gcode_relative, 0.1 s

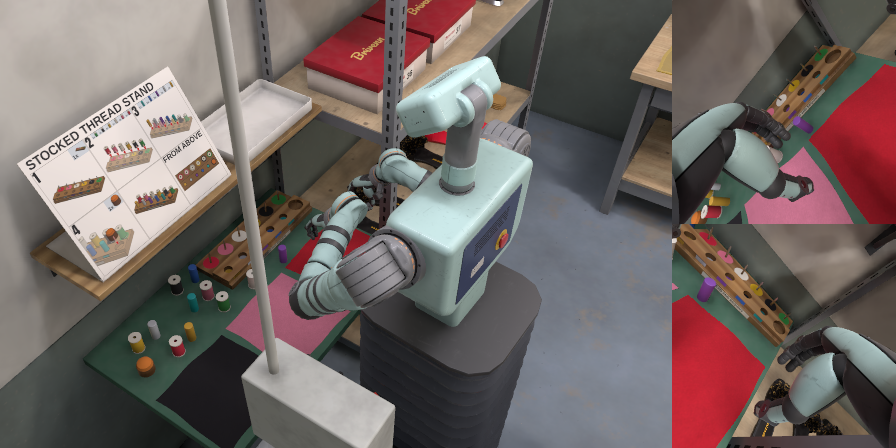R 406 -252 185, 0 0 -100, 100 3 0, 48, tips 13 9 104, 18 69 105, 3 70 105. L 401 -71 185, 0 0 -100, -100 -3 0, 47, tips 12 -9 105, 18 -69 105, 4 -69 105. Base. Camera -454 912 1544, 45 -55 -71, -79 -62 -2

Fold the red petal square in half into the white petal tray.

T1 G91 G1 X3.6 Y-0.8 Z-17.3 A-0.1 B0.4 C0.4 S47.4
T2 G91 G1 X2.3 Y-0.7 Z-17.5 A-0.1 B-0.1 C0.2 S47.1
